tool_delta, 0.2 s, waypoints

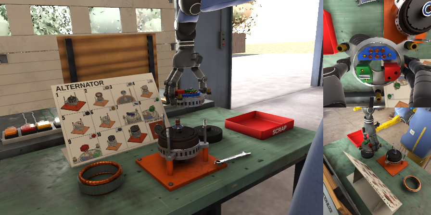R 87 201 907, -1 100 -1, -89 -1 -46, 125, tips 0 -74 178, 15 72 179, -15 73 179. Base. Camera 1207, -1 26 97, 100 6 0

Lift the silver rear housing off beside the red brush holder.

R472465520500499500485t500533501i500473501m500473501 B500500500
